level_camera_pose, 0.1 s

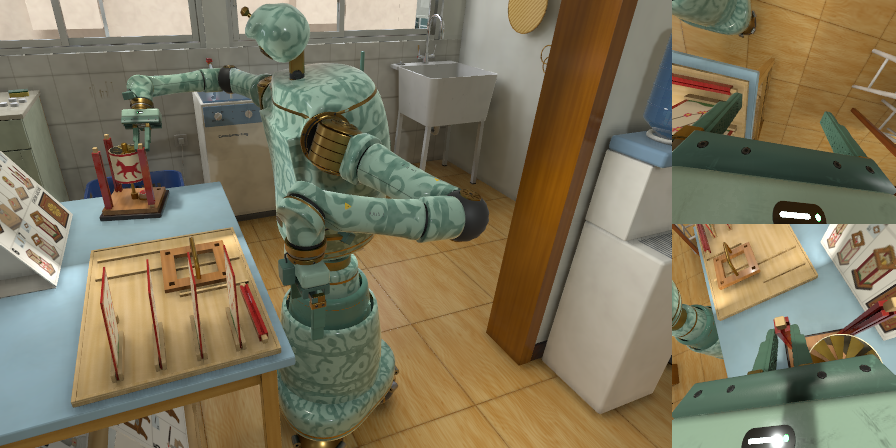R -595 487 1366, 12 72 -68, -98 0 -17, 19. L -46 541 656, -1 100 1, 37 1 -93, 110. Base. Camera 717, 1 48 88, 100 -2 0
R351622592512572432402500483019 L489635414499600501537501407110 B500500500

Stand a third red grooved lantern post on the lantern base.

R351623592512572432401500483000
